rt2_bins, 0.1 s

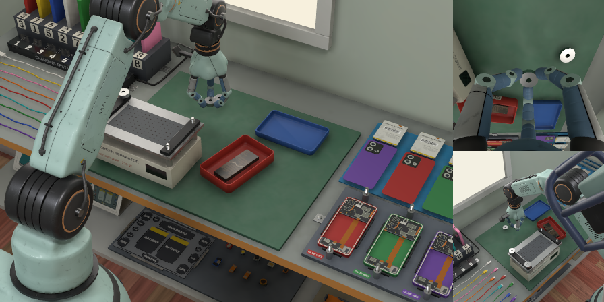R 559 39 77, 1 0 -100, 87 -50 1, 24, tips 0 -19 147, 18 10 147, -18 10 146. Base. Camera -679 -787 1222, 63 40 -66, 52 -85 -2

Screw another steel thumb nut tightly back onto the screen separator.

0 124 127 143 128 127 144 238 128 128 128 128 128 128 128 128 128 128 128 128
